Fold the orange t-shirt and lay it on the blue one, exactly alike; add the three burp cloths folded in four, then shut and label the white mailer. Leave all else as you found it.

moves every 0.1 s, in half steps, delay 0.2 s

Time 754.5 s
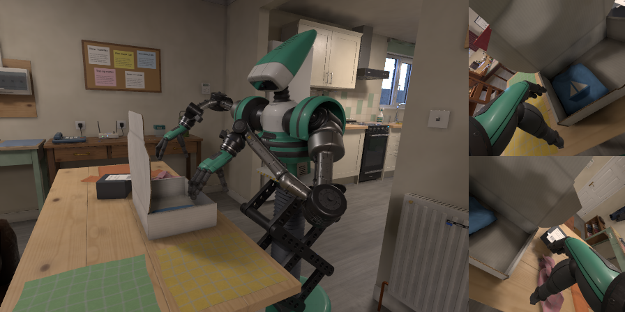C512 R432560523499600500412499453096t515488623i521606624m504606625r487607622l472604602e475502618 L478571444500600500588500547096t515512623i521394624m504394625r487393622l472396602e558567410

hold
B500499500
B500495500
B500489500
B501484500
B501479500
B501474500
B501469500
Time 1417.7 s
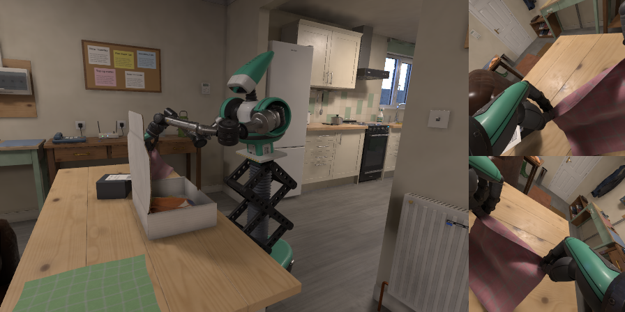C512 R384568604500600495404499473000t515547623i522552626m502548625r487547622l472549609e440564680 L387571555498600505600501509000t517461623i520448625m508451625r487453621l472451609e492533526

R480462502499496502500 L501456503501488503500
R477458500498496503500 L499452502501488503500
R474458501496494502500 L498452503501488503500
R471456498496494502500 L498450503499488502500
R469454497498494503500 L498448503499486502500
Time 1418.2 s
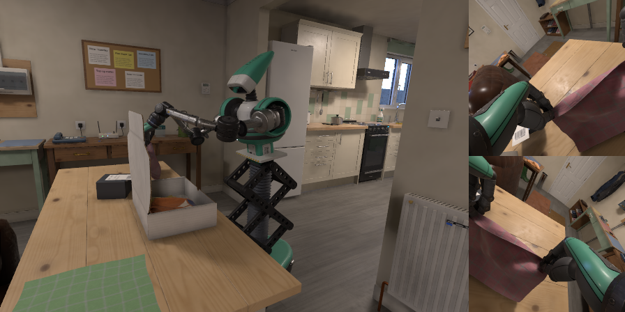C512 R378558605498600493405496469000t515547623i522552626m502548625r487547622l472549609e436560677 L386559555495600506598503520000t517461623i520448625m508451625r487453621l472451609e491529526

R467454496498492503500 L499450502500486504500
R467454496497492505500 L497452501499490506500e496474502
R466456494497490505500 L493454500499490506500
R466456494497490505500 L491456499500490504500
R465460493495490504500 L489460498500490504500
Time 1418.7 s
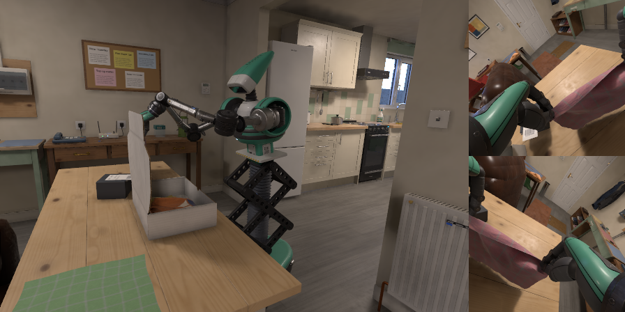C512 R369546604496599491408493463000t515547623i522552626m502548625r487547622l472549609e432552674 L385546556491599504595507531000t517461623i520448625m508451625r487453621l472451609e489523528

R465462493495490504500 L486462496499492506500
R467466492497490505500 L486466496499492506500
R470470491497492505500 L487472494500492504500
R472474492498494503500 L489474495498494503500
R476476493498494503500 L490478497498494503500
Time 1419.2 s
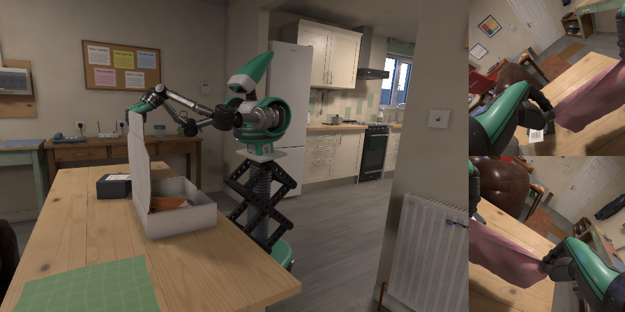C512 R360536601493599487412488454000t515547623i522552626m502548625r487547622l472549609e428544669 L381536555486599503591512539000t517461623i520448625m508451625r487453621l472451609e486518531

R486486496 L494488499
hold
hold
R502498501
hold
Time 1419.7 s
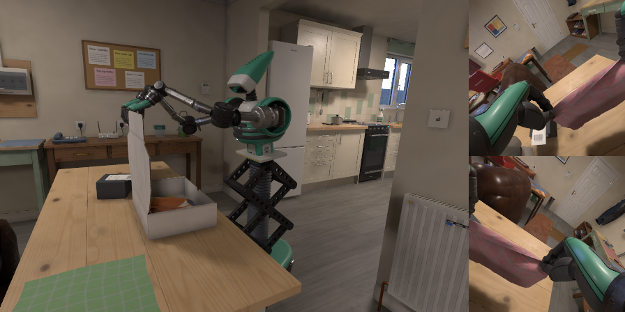C512 R355532600492599486414486451000t515547623i522552626m502548625r487547622l472549609e426540666 L379532555484599502590514542000t518461623i520448625m508451625r487453621l472451609e485515533

hold
hold
hold
hold
hold
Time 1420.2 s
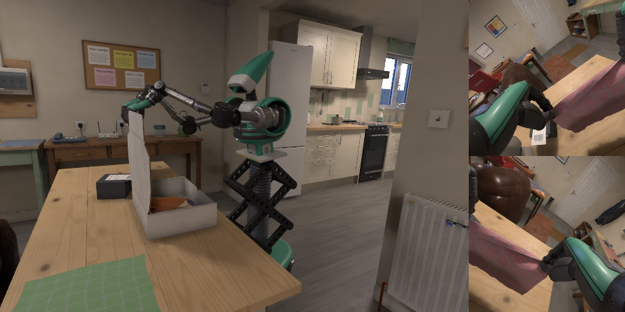C512 R355532600492599486414486451000t515547623i522552626m502548625r487547622l472549609e426540667 L379532555484599502590514542000t518461623i520448625m508451625r487453621l472451609e485515533

hold
hold
hold
hold
hold
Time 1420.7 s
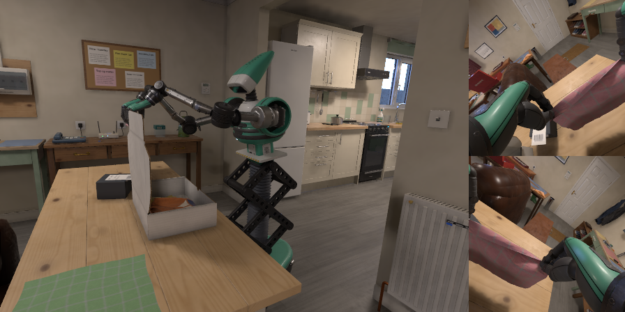C512 R355532600492599486414486451000t515547623i522552626m502548625r487547622l472549609e426540667 L379532555484599502590514542000t518461623i520448625m508451625r487453621l472451609e485515533

hold
hold
hold
hold
hold
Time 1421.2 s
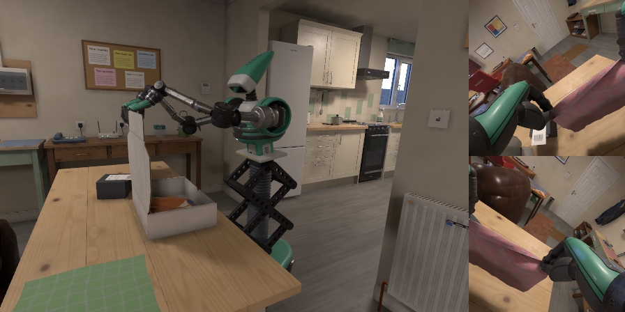C512 R355532600492599486414486451000t515547623i522552626m502548625r487547622l472549609e426540667 L379532555484599502590514542000t518461623i520448625m508451625r487453621l472451609e485515533

hold
R498500499 L499500497
R488504493 L488504493499500502500
R478510487499500502500 L477508488
R474516484498500503500 L474514484498498503500
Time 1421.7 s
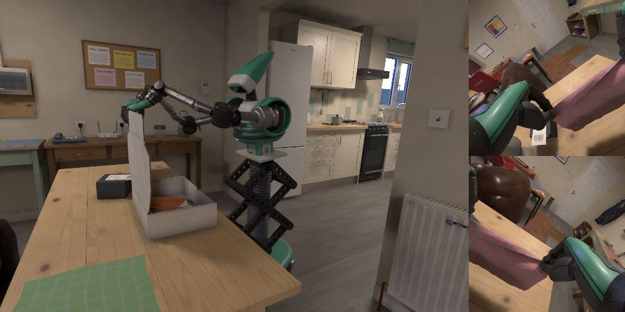C512 R355532600492599486414486451000t515547623i522552626m502548625r487547622l472549609e426540666 L379532554484599502590514542000t518461623i520448625m508451625r487453621l472451609e485515533

R475518487498500503500 L475516487
R483520490498500503500 L483522490500498504500
R491524495497500505500 L491526495499498506500
R498534499497500505500 L498534499497500505500
R503538502497500505500 L505538503497500505500e510520483
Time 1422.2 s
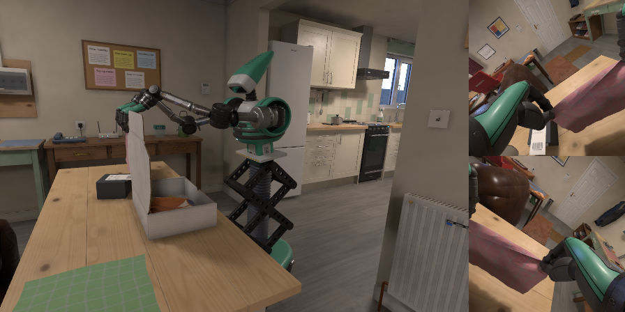C512 R349537596490598484414483451000t515547623i522552626m502548625r487547622l472549609e426540664 L373537551481598501589517543000t518461623i520448625m508451625r487453621l472451609e483516537

R509540505497500505500 L509538505499500506500e513520478
R515538509497500505500 L515538507499500506500
R523536512497500505500 L523536512497500505500
R528534515497498505500 L530536516497500505500
R532536517497498505500 L534536518
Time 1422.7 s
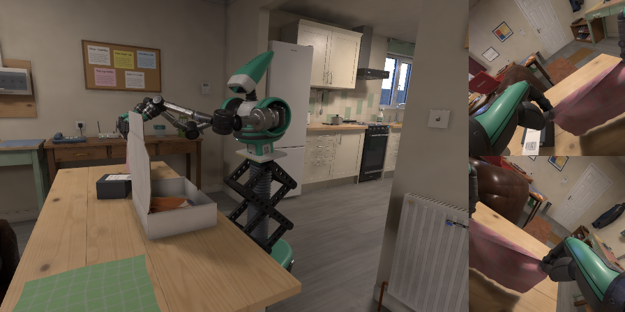C512 R351548598485597481415477452000t515547623i522552626m502548625r487547622l472549609e430549669 L375548552476597498588523542000t518461623i520448625m508451625r487453621l472451609e486523532

R534536518497500505500e522532544 L534536518498500503500
R534536518498500503500 L532536517497500505500
R534536518498500503500 L534536518497500505500
R534536518497500505500 L535536519497500505500
R535536519497500505500 L535536519497500505500
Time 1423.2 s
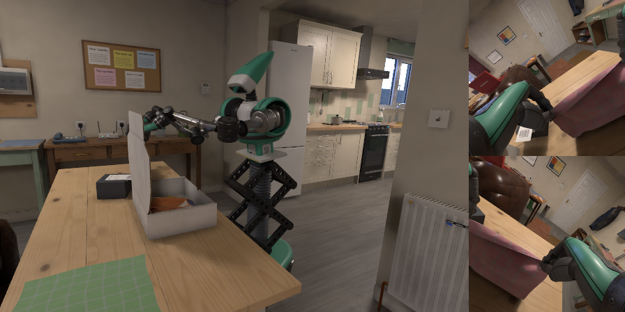C512 R359556602480596479417472452000t515547623i522552626m502548625r487547622l472549609e436559680 L382556556471596496586528542000t518461623i520448625m507451625r487453621l472451609e491530526

R535536519497500505500 L535534519500500504500e518516485
R535536519496500502500 L535534519500500504500
R535536519496500502500 L535536519497500505500
R534536518497500505500 L535538519497500505500
R534536518497500505500 L534536518498500503500
